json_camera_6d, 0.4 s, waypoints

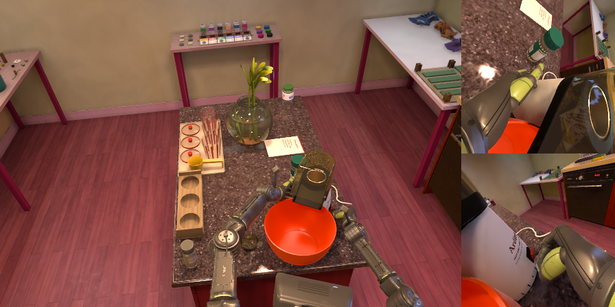R 460 254 1605, -49 1 87, 78 -45 44, 0, tips 21 44 80, 16 54 126, 6 44 75, -10 40 66, -23 39 60. L 318 173 1601, 96 20 17, 15 12 -98, 0, tips 65 -96 79, 23 -80 105, 5 -88 109, -13 -78 105, -32 -69 92. Base. Camera 2267, -7 -74 -66
{"right": {"position": [0.460, 0.254, 1.605], "rotation": [-0.395, -0.893, -0.215, 0.779, -0.449, 0.437], "gripper": 0.000, "thumb": [0.021, 0.044, 0.080], "index": [0.016, 0.054, 0.126], "middle": [0.006, 0.044, 0.075], "ring": [-0.010, 0.040, 0.066], "little": [-0.023, 0.039, 0.060]}, "left": {"position": [0.318, 0.173, 1.601], "rotation": [0.219, -0.972, -0.090, 0.150, 0.124, -0.981], "gripper": 0.000, "thumb": [0.065, -0.096, 0.079], "index": [0.023, -0.080, 0.105], "middle": [0.005, -0.088, 0.109], "ring": [-0.013, -0.078, 0.105], "little": [-0.032, -0.069, 0.092]}, "base": [0.000, 0.000, 0.000]}

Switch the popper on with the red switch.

{"right": {"position": [0.448, 0.244, 1.600], "rotation": [-0.396, -0.889, -0.229, 0.768, -0.458, 0.448], "gripper": 0.000, "thumb": [0.021, 0.044, 0.080], "index": [0.018, 0.046, 0.124], "middle": [0.006, 0.043, 0.075], "ring": [-0.010, 0.040, 0.066], "little": [-0.022, 0.039, 0.061]}, "left": {"position": [0.328, 0.178, 1.597], "rotation": [0.224, -0.971, -0.088, 0.127, 0.118, -0.985], "gripper": 0.000, "thumb": [0.064, -0.097, 0.079], "index": [0.023, -0.080, 0.105], "middle": [0.005, -0.080, 0.113], "ring": [-0.013, -0.078, 0.105], "little": [-0.032, -0.069, 0.092]}, "base": [0.000, 0.000, 0.000]}
